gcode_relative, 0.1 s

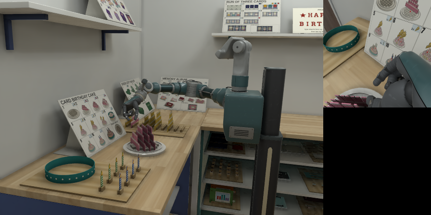R 580 -1 151, -35 59 -72, 89 46 -6, 10, tips 15 29 124, 15 64 125, 6 44 74, -10 40 66, -21 39 59. Base. Camera 84 1333 504, 24 -95 -20, -97 -25 2

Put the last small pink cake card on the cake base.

G91 G1 X5.5 Y-20.7 Z-1.8 A-0.3 B-0.2 C-1.6 S11.1
